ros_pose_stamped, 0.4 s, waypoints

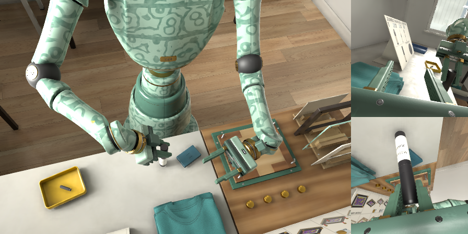R 471 -48 130, -5 71 -71, -100 -6 2, 24. L 569 75 172, 34 -94 0, -94 -34 1, 60. Base. Camera 817 -126 945, -49 13 -86, 15 99 7
right_pose: {position: {x: 0.4706, y: -0.0484, z: 0.1299}, orientation: {x: -0.669, y: 0.637, z: 0.283, w: 0.258}}
right_gripper: {position: 0.0243}
left_pose: {position: {x: 0.5690, y: 0.0754, z: 0.1722}, orientation: {x: 0.583, y: -0.402, z: 0.576, w: 0.407}}
left_gripper: {position: 0.0599}
base: {forward: 0.0000, left: 0.0000, turn_left: 0.000}

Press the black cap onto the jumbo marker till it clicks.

right_pose: {position: {x: 0.4712, y: -0.0480, z: 0.1243}, orientation: {x: -0.669, y: 0.637, z: 0.282, w: 0.259}}
right_gripper: {position: 0.0503}
left_pose: {position: {x: 0.5690, y: 0.0755, z: 0.1723}, orientation: {x: 0.583, y: -0.402, z: 0.577, w: 0.407}}
base: {forward: 0.0002, left: 0.0000, turn_left: 0.000}
